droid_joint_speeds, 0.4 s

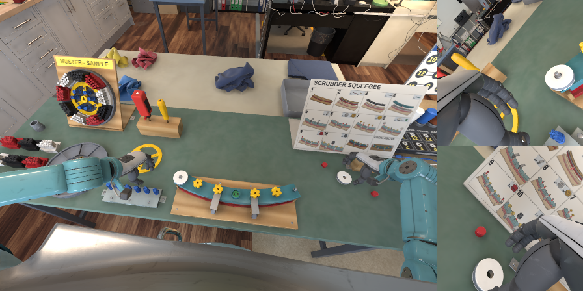R joints 14 25 13 73 39 -58 -30, 477 -449 62, 0 0 -100, 99 11 0, 70, tips 15 4 125, 24 89 126, 7 90 125. L joints 14 74 -55 129 13 -48 65, 331 293 128, 0 0 -100, -98 18 0, 38, tips 15 -20 124, 23 -73 125, 7 -73 125. Torso joints 476. Base. Camera 96 10 682, 57 8 -82, 14 -99 0

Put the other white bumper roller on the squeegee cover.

[0.06, -0.04, -0.04, -0.34, 0.07, 0.25, -0.20, 0.27, 0.000, 0.000, 0.000, 0.000, 0.000, 0.000, 0.000, 0.000, 0.000, 0.00, 0.00, 0.00, 0.00, 0.00, 0.00, 0.00, 0.60, 0.000, 0.000, 0.000, 0.000, 0.000, 0.000, 0.000, 0.000, 0.000, 0.000, 0.000, 0.000, 0.000]
